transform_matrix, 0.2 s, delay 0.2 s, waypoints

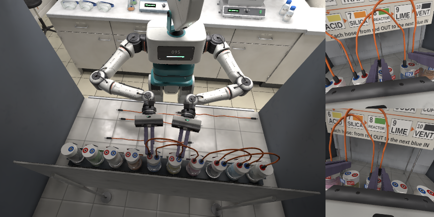R 683 -124 197, 98 5 -17, 5 -100 0, 11. L 694 9 196, 96 -22 -18, -23 -97 -1, 11. Base. Camera 930 -69 907, -55 0 -83, -1 100 1
right matrix: 0.172 0.053 0.984 0.683 0.014 -0.999 0.051 -0.124 0.985 0.005 -0.172 0.197; gripper: 0.011
left matrix: 0.173 -0.226 0.959 0.694 -0.046 -0.974 -0.221 0.009 0.984 -0.006 -0.179 0.196; gripper: 0.011
base: 0.000 0.000 0.000

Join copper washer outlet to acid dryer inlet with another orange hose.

right matrix: 0.173 0.057 0.983 0.683 0.016 -0.998 0.055 -0.124 0.985 0.006 -0.173 0.185; gripper: 0.000
left matrix: 0.173 -0.226 0.959 0.694 -0.046 -0.974 -0.221 0.009 0.984 -0.006 -0.179 0.183; gripper: 0.000
